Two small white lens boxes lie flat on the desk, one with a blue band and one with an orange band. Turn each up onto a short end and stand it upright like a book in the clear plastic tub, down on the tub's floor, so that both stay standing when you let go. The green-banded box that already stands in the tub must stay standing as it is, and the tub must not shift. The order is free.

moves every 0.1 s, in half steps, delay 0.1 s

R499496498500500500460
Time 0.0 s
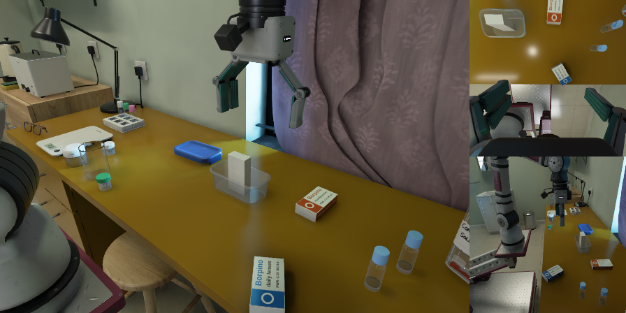C528 R509542364500600500576500435120e428459339

R505506504504500498500
R513520511506502494500
R526540522509502491500
R541562537510502490500
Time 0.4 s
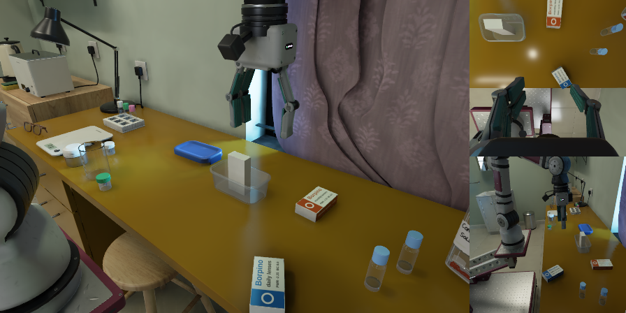C528 R512545366503600503576500434080e429460340

R547576545512502489500
R549576544514502488500
R548572542516502487500
R548572542516502487500
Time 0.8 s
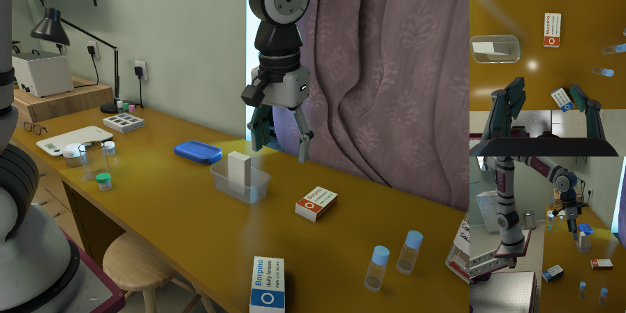C528 R522562376511599512575500433080e440462344

R545570541513502486500
R544570540513502486500
R543568541515502485500
R542562536515502485500
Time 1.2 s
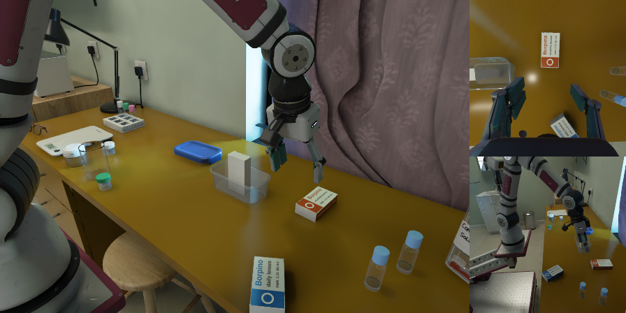C528 R533578385520596521573500432080e453467348

R540558535513502486500
R532548530513502486500
R524536523514502488500
R515520515510502490500
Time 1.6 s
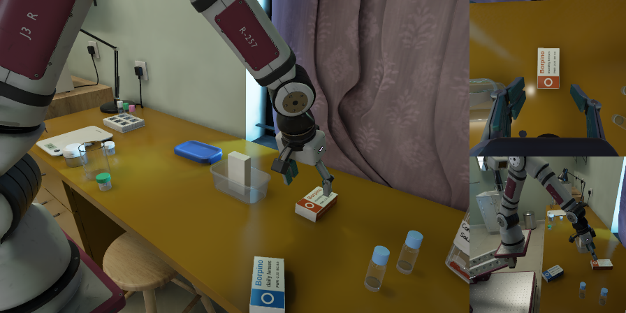C528 R541591393529591530572500431080e465474349

R508508507508500493500
hold
hold
hold
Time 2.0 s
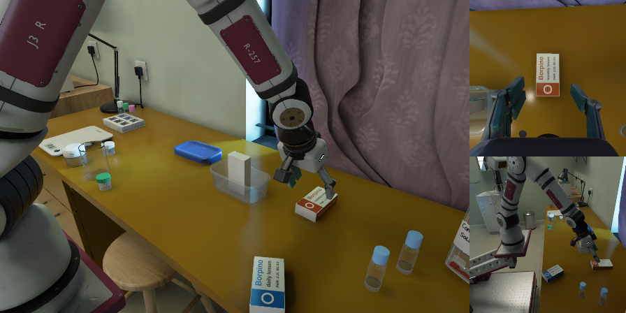C528 R543593394532588534572500431080e469476345

hold
R497496499
R496494497
hold
R499494498
hold
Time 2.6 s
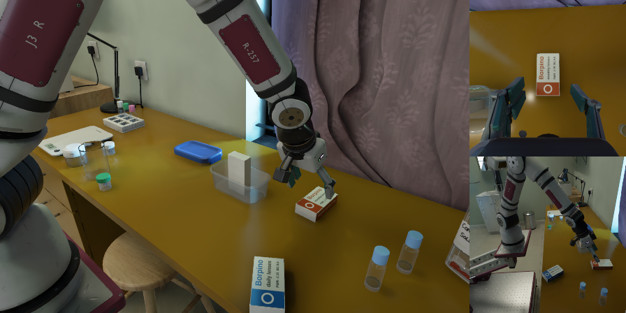C528 R543593394532588534572500431080e469476345

hold
R501520502499500498500
R502544504
R499554503
R500548500
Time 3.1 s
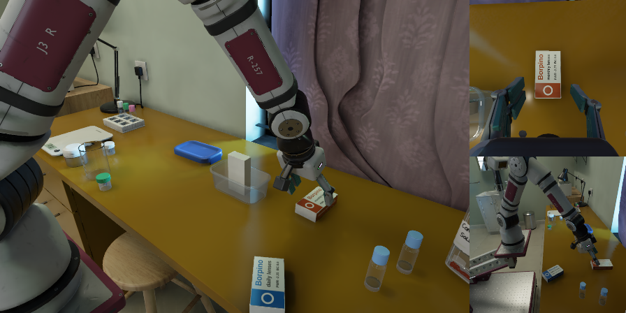C528 R543599395533588534572500431080e472478345

R500536500
R499524498
R497510499
hold
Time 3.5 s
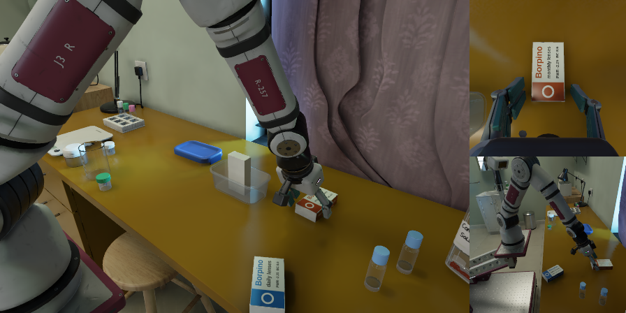C528 R543607395533588534572500431080e479483344

hold
R497496499500500500470
hold
hold
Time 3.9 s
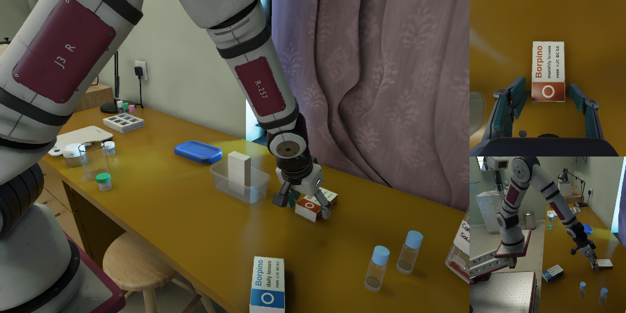C528 R543607395533588534572500431067e479484344

R499496498
hold
R499496498500500500493
R500496500500500500504
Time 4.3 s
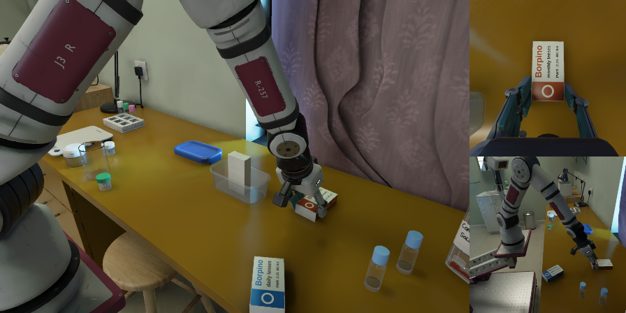C528 R543607395533588534572500431054e479484344

hold
R497496499
hold
hold
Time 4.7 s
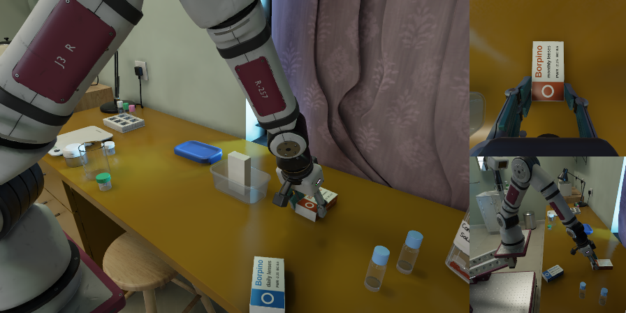C528 R543607395533588534572500431054e479484344

hold
R498482501
R495464503
R482442510496494505500
R471428518490484510500
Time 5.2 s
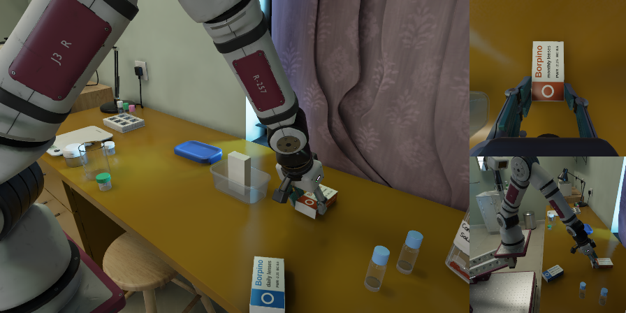C528 R543604395533588534572500431054e477481345

R464422526484478513500
R459428529479474516500
R456436528476474515500
R454438529475472513500
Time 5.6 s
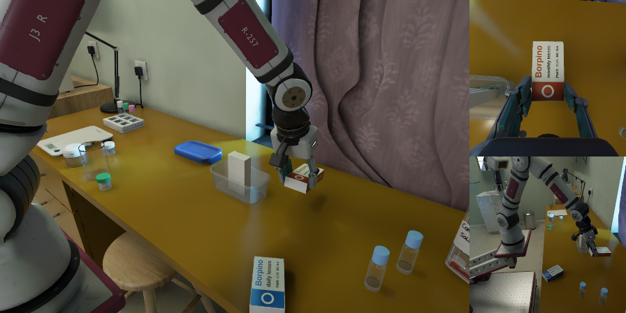C528 R535589400519594528582500443054e464474354

R454442529475472513500
R453444530474472512500
R453448530474472512500
R454452532473472510500
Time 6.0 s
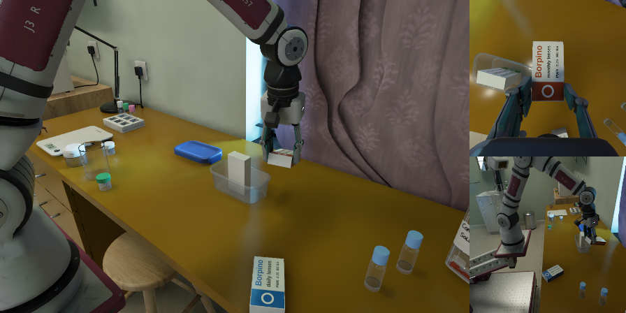C528 R525577407506599512592499461054e457472360

R454456532473472508500
R454460532473472508500
R454464529473472505500
R454466529472472504500
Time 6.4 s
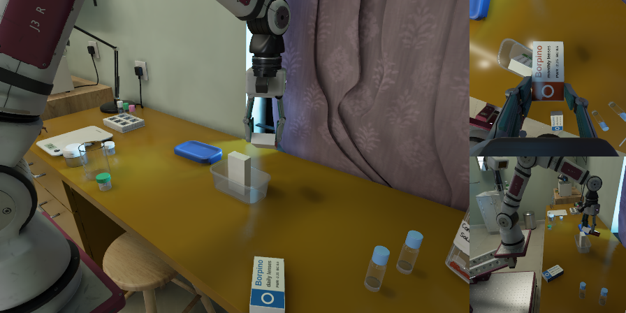C528 R515568414499600493598500481054e454473367

R454468529471472502500
R458472527473472501500
R458476527475472500500
R459482529474472498500
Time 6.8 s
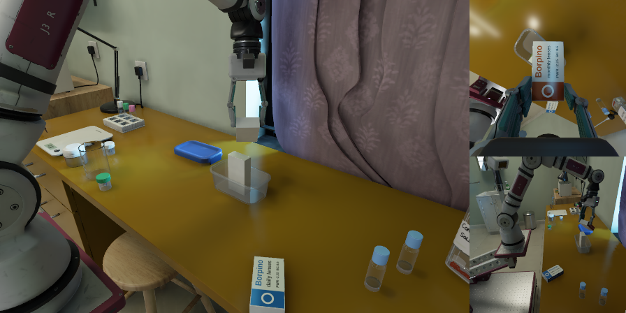C528 R506561420501596472600499503054e451474374

R459486529473472496500
R460490526472474495500
R462498523473472492500
R467506523475472491500
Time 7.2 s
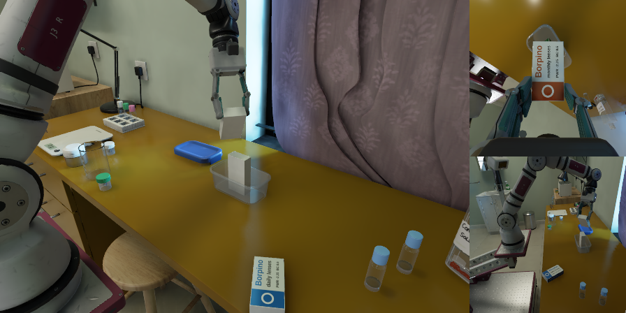C528 R497559426512588454597500524054e447478383

R470514521475472491500
R475520516475474491500
R481526511475474488500
R486528508477472487500
